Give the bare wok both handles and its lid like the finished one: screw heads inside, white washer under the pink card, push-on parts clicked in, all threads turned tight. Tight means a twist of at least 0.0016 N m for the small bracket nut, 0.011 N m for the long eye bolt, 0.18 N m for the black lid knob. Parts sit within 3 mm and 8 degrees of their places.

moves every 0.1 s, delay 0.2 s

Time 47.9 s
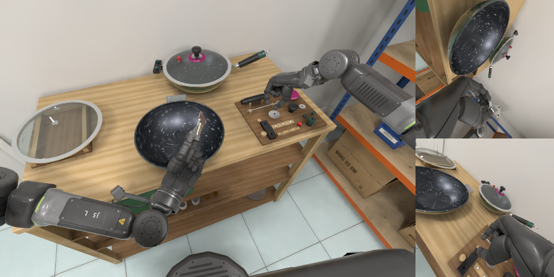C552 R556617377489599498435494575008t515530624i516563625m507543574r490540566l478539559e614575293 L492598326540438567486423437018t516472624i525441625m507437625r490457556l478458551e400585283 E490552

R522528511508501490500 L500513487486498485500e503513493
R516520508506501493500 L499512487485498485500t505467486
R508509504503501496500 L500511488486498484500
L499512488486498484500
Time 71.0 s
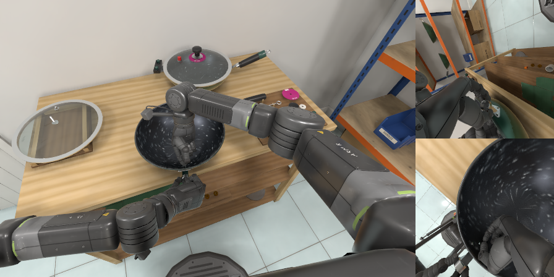C552 R484640331525557422466581548000t518536606i519554607m507544568r490541561l478540555e548582318 L486633315486550586404471501018t516472624i524441625m507437625r490457556l478458551e394598265 E490552

hold
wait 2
Rt499502499
hold
hold
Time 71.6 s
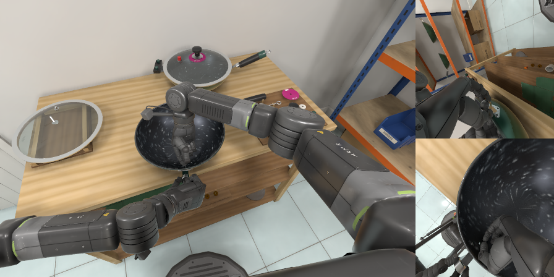C552 R484640331525557422466581548000t518536606i519554607m507544568r490541561l478540555e548582318 L486633315486550586404471501018t515472624i525442625m507437625r490457556l478458551e394598265 E490552

R501499499499501501500
R501499498499503502500
R501499498498504502500
R501499499498505503500
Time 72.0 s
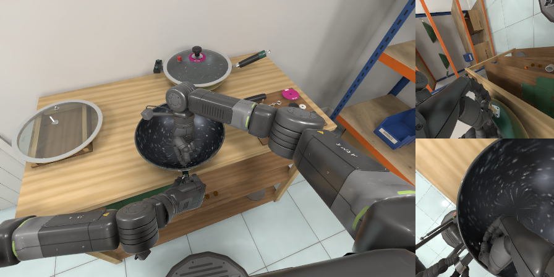C552 R484640331525557422466581548000t517536606i519554608m507544568r490541561l478540555e548582318 L486633315486550586404471501018t515472624i525442625m507437625r490457556l478458551e394598265 E490552

R501499499498506504500
R501499498498506504500
R501499497498505503500 Lt501476492i498506497m498517492
R501499498498503502500
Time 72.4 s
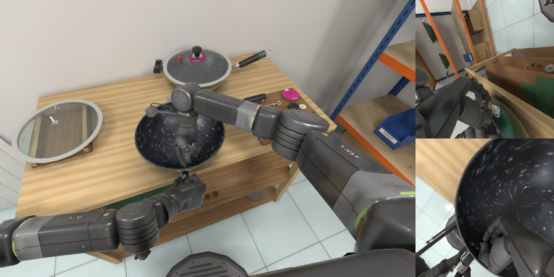C552 R483640330515555418465581548000t517536606i519554608m507544568r490541561l478540555e552585317 L486633315486550586404471501018t515472624i525442625m507437625r490457556l478458551e394598265 E490552

hold
R500499499500501500500
R500499499
Lt501475492i498507498
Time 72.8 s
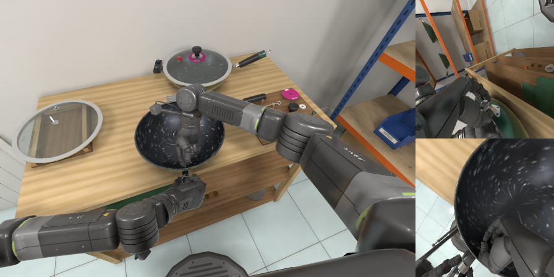C552 R483640330511554416465581548000t517536606i519554608m507544568r490541561l478540555e553585317 L486633315486550586404471501018t515472624i525441625m505437625r490457556l478458551e393598265 E490552

hold
Lt501474491i498508497
Li498509497
Lt501473490m500518492
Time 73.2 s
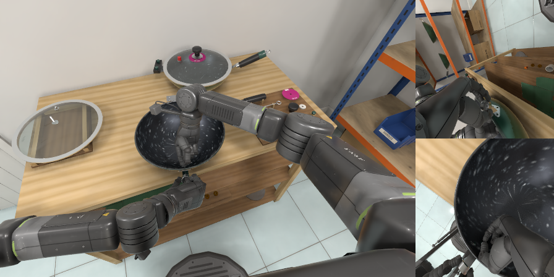C552 R483640330510554417466581548000t517536606i519554608m507544568r490541561l478540555e553585317 L486633315486550586404471501018t516472624i524441625m505437625r490457556l478458551e394598265 E490552

Li498509497
hold
hold
L500499499501501501500t500475491m502517492
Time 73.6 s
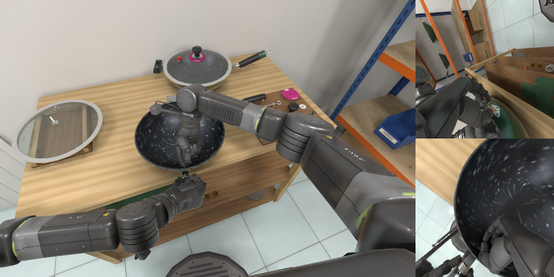C552 R483640330511554417466581548000t517536606i519554608m507544568r490541561l478540555e553585317 L486633315486550586404471501017t516472624i524441625m504437625r490457556l478458551e394598265 E490552

L500500500501502502500t500477492i498508497m502516492
Lt500478492
L500499499t499478493i499507498m499516493
Lt499484495i499503499m499513494
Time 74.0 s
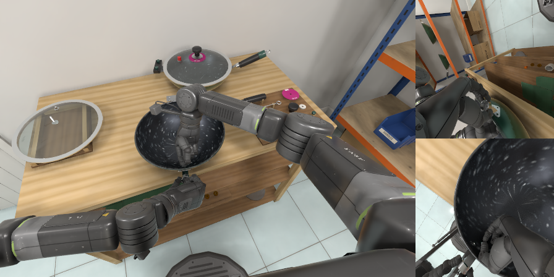C552 R483640330511554417466581548000t517536606i519554608m507544568r490541561l478540555e553585317 L486633315487549586405470502018t516472624i524441625m506437625r490457556l478458551e393598265 E490552

Rt501502499 Lt499484496
Lt499485496i499503499m500512495
hold
hold
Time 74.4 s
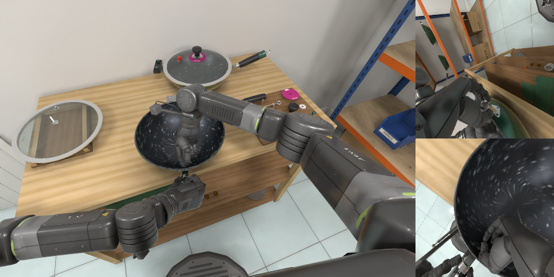C552 R483640330511554417466581548000t517536606i519554608m507544568r490541561l478540555e553585317 L485633315487549586405469503018t515473624i524441625m505437625r490457556l478458551e393598265 E490552

hold
hold
R501499499
Lt498485496
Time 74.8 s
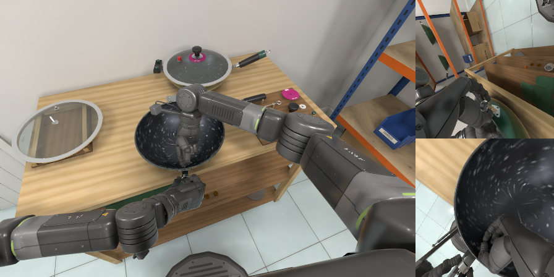C552 R483640330511554417466581548000t517536606i519554608m507544568r490541561l478540555e553585317 L485633315487549586405469503019t515473624i524441625m505437625r490457556l478458551e393598265 E490552

R501500498
R501501497
R501501497
hold
R501499499 Lt499484495
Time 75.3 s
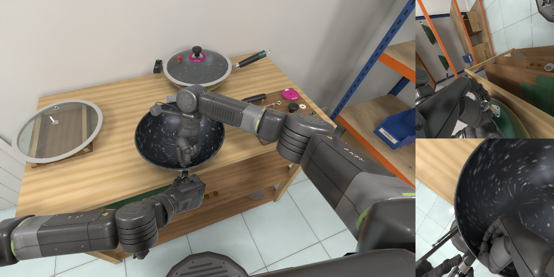C552 R483640329511554417466581548000t517536606i519554608m507544568r490541561l478540555e554586317 L485633315487549586405469503019t515473624i524441625m505437625r490457556l478458551e393598265 E490552

hold
Lt500483495i499504499
Lm501513494
Lt500482495
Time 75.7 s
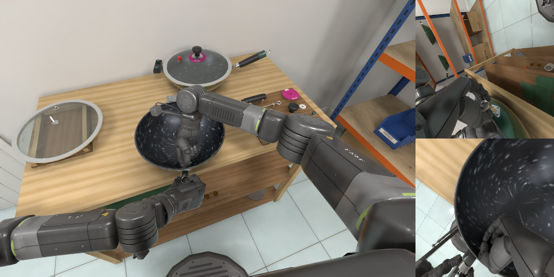C552 R483640329511554417466581548000t517536606i519554608m507544568r490541561l478540555e554586317 L485633315487549586405469503019t515473624i524441625m505437625r490457556l478458551e393598265 E490552

hold
hold
Lt499485496i499503499m499512495
R501499498
hold
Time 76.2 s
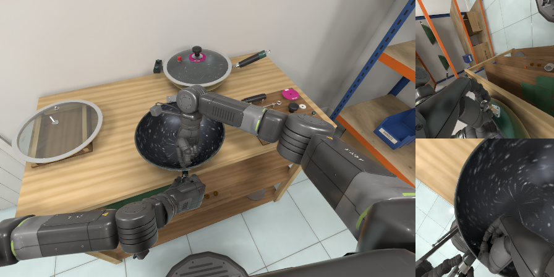C552 R483640329511554417466581548000t517536606i519554608m507544568r490541561l478540555e554586317 L485633315487549586405469503019t515473624i524441625m507437625r490457556l478458551e393598265 E490552

R501500498 Lt500485496
hold
hold
hold
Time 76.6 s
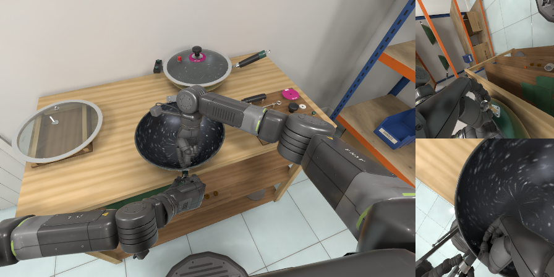C552 R483640329511554417466581548000t517536606i519554608m507544568r490541561l478540555e554586317 L485633315487549586405469503019t515473624i524441625m506437625r490457556l478458551e393598265 E490552

hold
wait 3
R500499498
hold
R501500497
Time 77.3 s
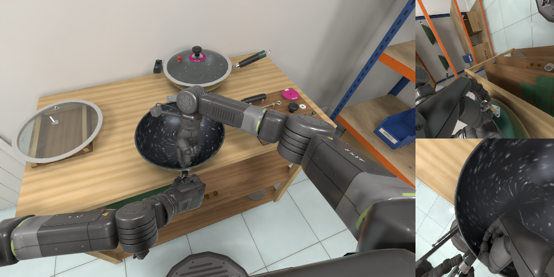C552 R483640329511554417466581548000t517536606i519554608m507544568r490541561l478540555e554586316 L485633315487549586405469503019t515473624i524441625m506437625r490457556l478458551e393598265 E490552

R501500497
hold
hold
hold
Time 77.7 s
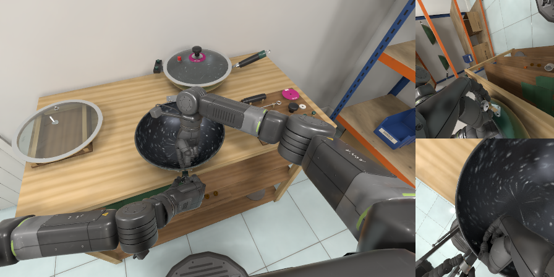C552 R483641328511554417466581548000t517536606i519554607m507544568r490541561l478540555e554586316 L485633315487549586405469503019t515473624i524441625m506437625r490457556l478458551e393598265 E490552

hold
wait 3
R501500499
L501499499
hold
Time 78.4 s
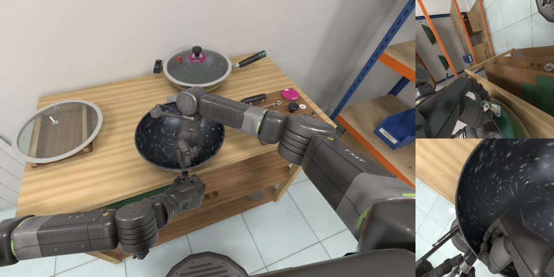C552 R483641328511554417466581548000t517536606i519554607m507544568r490541561l478540555e554587316 L485633315487549586405469503019t515473624i524441625m506437625r490457556l478458551e393598265 E490552

hold
hold
hold
hold
hold
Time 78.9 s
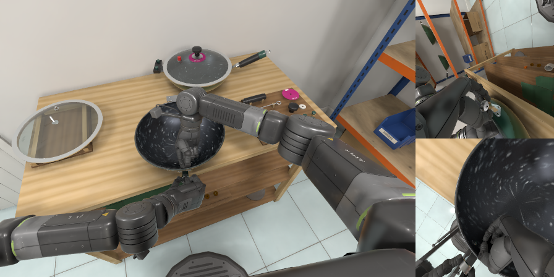C552 R483641328511554417466581548000t517536606i519554607m507544568r490541561l478540555e554587316 L486633314487549586405469503019t515473624i524441625m506437626r490457556l478458551e393598265 E490552

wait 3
R500498500
R500498501
R500497502
hold
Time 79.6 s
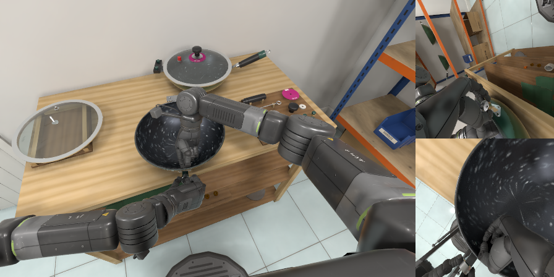C552 R483641328511554417466581548000t517536606i519554607m507544568r490541561l478540555e554587316 L486633314487549586405469503019t515473624i524441625m506437625r490457556l478458551e393598265 E490552

R500498501
hold
hold
hold
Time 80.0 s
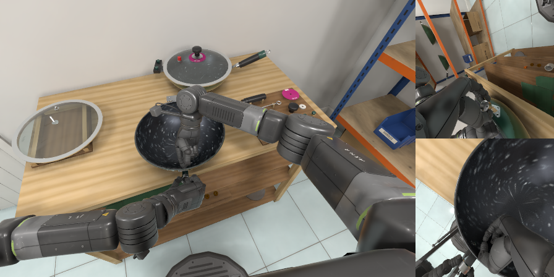C552 R483640329511554417466581548000t517537606i519554608m507544568r490541561l478540555e554586317 L486633314487549586405469503019t515473624i524441625m506437625r490457556l478458551e393598265 E490552

Lt501480494i499505498m500515493
Lt501478494i499506498
Lt501478493
hold
hold
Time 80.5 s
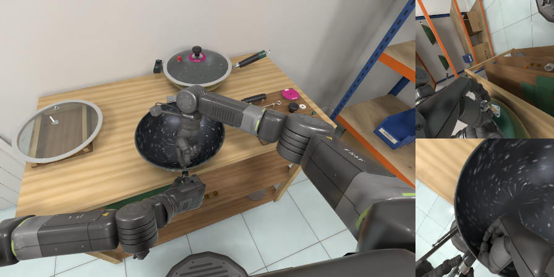C552 R483640329511554417466581548000t517537606i519554608m507544568r490541561l478540555e554586317 L486633315487549586405469503018t515473624i524441625m506437625r490457556l478458551e393598265 E490552

hold
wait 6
R501499499
hold
R501500498
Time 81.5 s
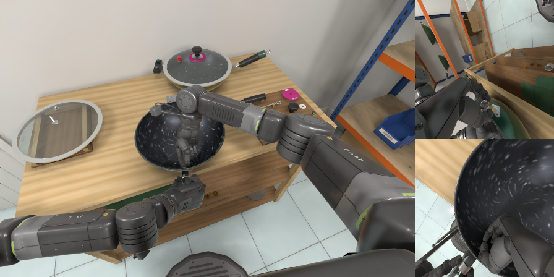C552 R483640329511554417466581548000t517537606i519554608m507544568r490541561l478540555e554586317 L486633314487549586405469503018t515472624i524441625m506437625r490457556l478458551e393598265 E490552

hold
R501500497
hold
R501500498
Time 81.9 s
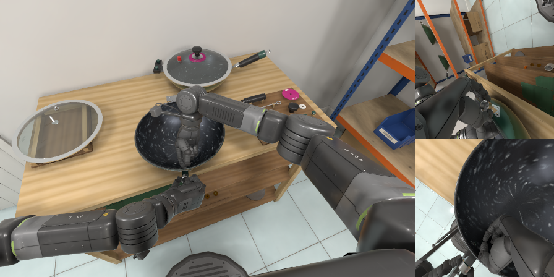C552 R483641329511554417466581548000t517537606i519554608m507544568r490541561l478540555e554586316 L486633314487549586405469503018t515472624i524441625m506437625r490457556l478458551e393598265 E490552

hold
hold
Lt502479493m499516492
hold
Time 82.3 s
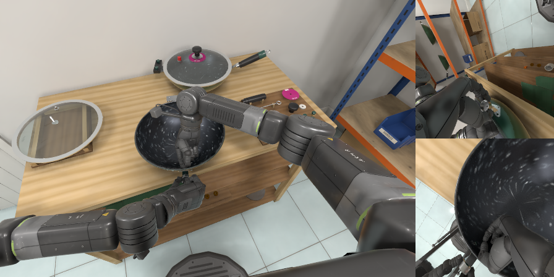C552 R483641328511554417466581548000t518537606i519554608m507544568r490541561l478540555e554587316 L486633314487549586405469503018t515472624i524441625m506437625r490457556l478458551e393598265 E490552

hold
hold
R500498500
R500498501 L501499499
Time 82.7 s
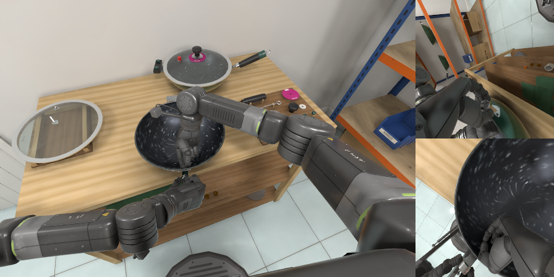C552 R483641328511554417466581548000t517537606i519554608m507544568r490541561l478540555e554587316 L486633314487549586405469503018t517472624i524441625m506438625r490457556l478458551e393598265 E490552

R500498501 L501498499t499479493m499515493
R500498501
L501498499
hold
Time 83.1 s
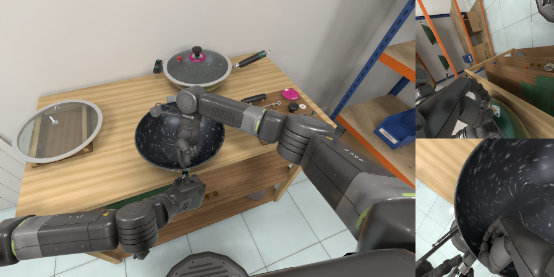C552 R483640329511554417466581548000t518537606i519554608m507544568r490541561l478540555e554586316 L486633314487549586405469503018t517472624i524441625m506437625r490457556l478458551e393598265 E490552

L501499499
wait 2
Lt498479493
hold
Rt501501500i501497499
hold
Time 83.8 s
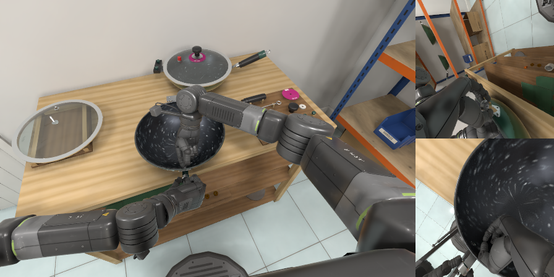C552 R483640329511554417466581548000t518537606i519554608m507544568r490541561l478540555e554586317 L486632314487549586405469503018t517472624i524441625m506437625r490457556l478458551e393598265 E490552

hold
R501499499
R502498499
hold
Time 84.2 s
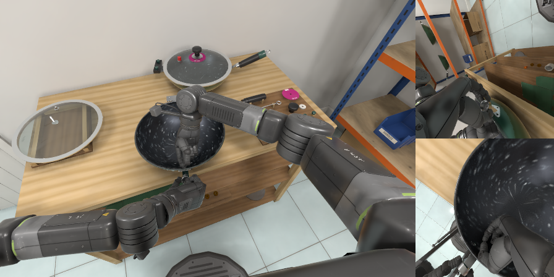C552 R483640329511554417466581548000t518536606i520553608m507544568r490541561l478540555e554586317 L486633314487549586405469503018t516472624i524441625m506437625r490457556l478458551e393598265 E490552

R501499498
hold
R501500498
R501500498
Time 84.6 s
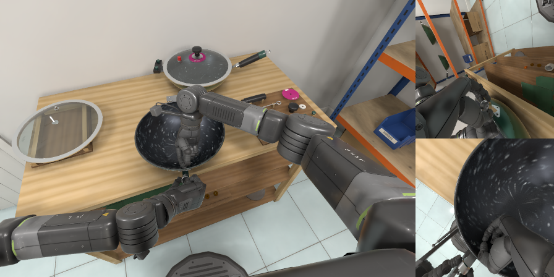C552 R483640329511554417466581548000t518536606i520553608m507544568r490541561l478540555e554586317 L486633314487549586405469503018t516472624i524441625m506437625r490457556l478458551e393598265 E490552

R501500498
R501500498
Lt498479493
hold
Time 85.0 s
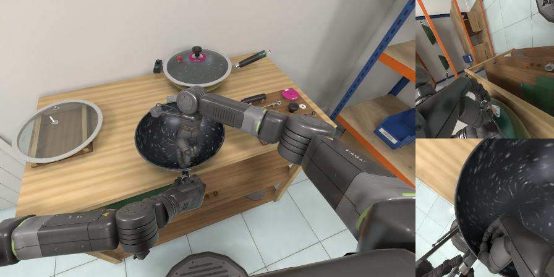C552 R483641328511554417466581548000t518536606i520553608m507544568r490541561l478540555e554587316 L486633314487549586405469503018t516472624i524441625m506437625r490457556l478458551e393598265 E490552

hold
hold
hold
hold
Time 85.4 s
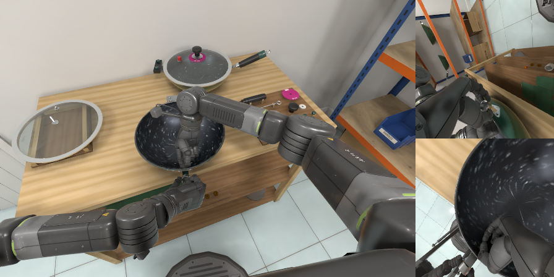C552 R484641328511554417466581548000t518536606i520553608m507544568r490541561l478540555e555587316 L486633314487549586405469503018t515472624i524441625m506437625r490457556l478458551e393598265 E490552

hold
R500499499
hold
hold
hold
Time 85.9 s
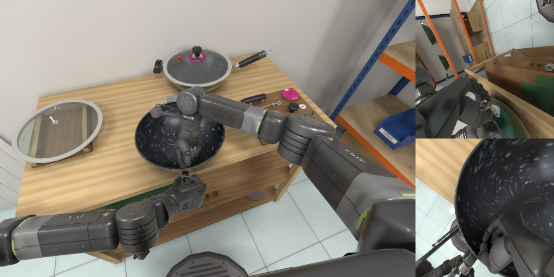C552 R483641328511554417466581548000t518536606i520553608m507544568r490541561l478540555e554587316 L486633314487549586405469503018t515472624i524441625m506437625r490457556l478458551e393598265 E490552

Rt500501499i500499499
Rt500500499i500499500
Rt500499500i500501500
R501499499t500498500i500502500
Rt500497500i500503500
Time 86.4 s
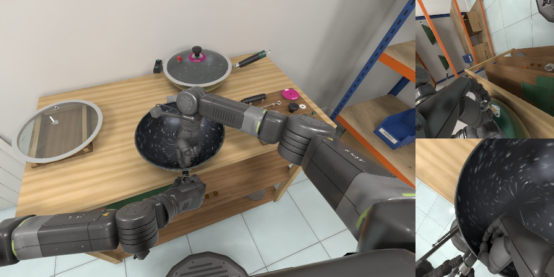C552 R483641328511554417466581548000t518535606i520553608m507544568r490541561l478540555e554587316 L486633314487549586405469503018t515472624i524441625m506437625r490457556l478458551e393598265 E490552

Rt500497500i500503500
Ri499506500m500500503r500500502l500500502
hold
Rr500500502
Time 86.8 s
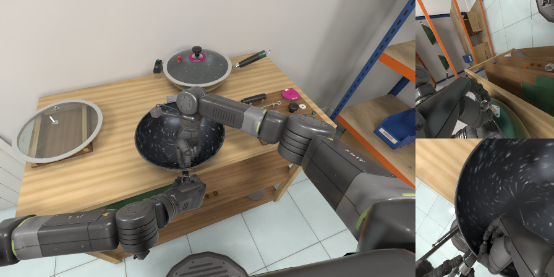C552 R483641328511554417466581548003t518533606i519557608m507544568r490541561l478540555e554587316 L486633314487549586405469503018t515472624i524441625m506437625r490457556l478458551e393598265 E490552

hold
hold
hold
hold
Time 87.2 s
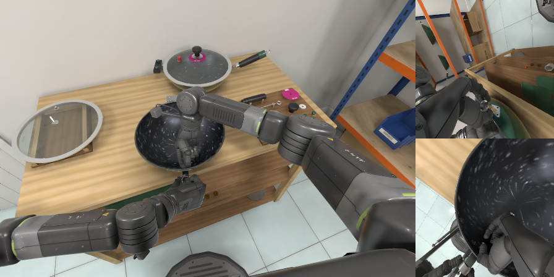C552 R483641328511554417466581548005t518532606i519561608m507544571r490541563l478540557e554587316 L486633314487549586405469503018t515472624i524441625m506437625r490457556l478458551e393598265 E490552

hold
R500498500
hold
R500498500m500500501r500499501l500499501
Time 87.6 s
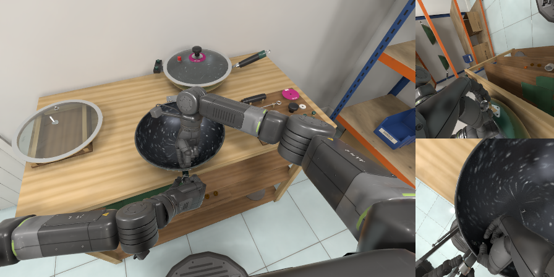C552 R483641328511554417466581548005t518532606i519561608m507544571r490541563l478540557e554587316 L486633314487549586405469503018t515472624i524441625m506437625r490457556l478458551e393598265 E490552

Rt500501500m500500502r500500502l500500501
Rr500500502l501500501
Rm500500502r500500502l501500501
hold
Rl500500501
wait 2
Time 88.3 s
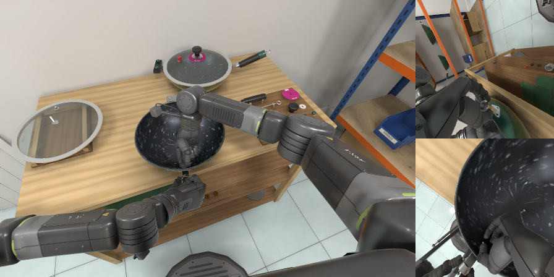C552 R483640328511554417466581548004t518533606i519561608m507544574r490540566l479540559e554586316 L486633314487549586405469503018t515472624i524441625m506437625r490457556l478458551e393598265 E490552

R500496505t499498500i499502500
R499493510500499501500
R499492515503495504500l500499501
R499495517506490508500
R499497517508486510500e499492503
R500500514508485512500
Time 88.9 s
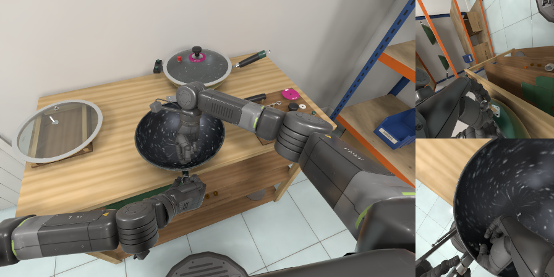C552 R483639332512555418463579548007t517531606i518563608m507544574r490540566l478539559e552585317 L486633314487549586405469503018t515472624i524441625m506437625r490457556l478458551e393598265 E490552

R501501514509484513500
R501501514509484512500
R500501514509485512500
R500501514509484513500
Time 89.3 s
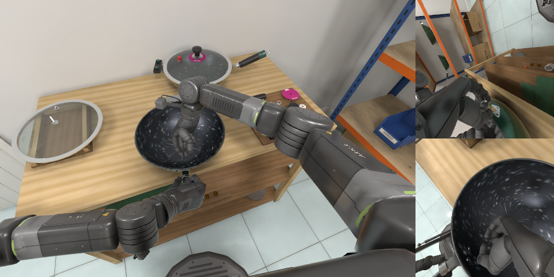C552 R483639340518567428440566546007t517531606i518563608m507544574r490540566l478539560e552583318 L486632314487549586405469503018t515472624i524441625m506437625r490457556l478458551e394598265 E490552

R501502513509484513500
R501501513509484512500
R502501513509484512500
R501501513509484513500
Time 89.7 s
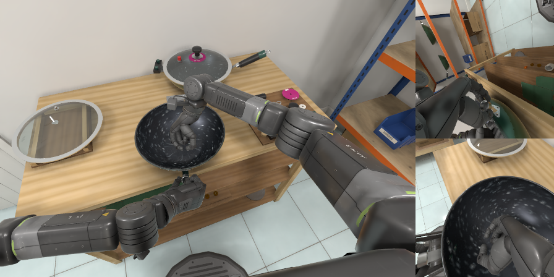C552 R483640346520579442420548537007t517531606i518563608m507544574r490540566l478539560e553583318 L486632314487549586405469503018t515472624i524441625m506437625r490457556l478458551e393598265 E490552

R501502513508485513500
R501502514509484513500
R502501514509484512500
R502501513509484512500
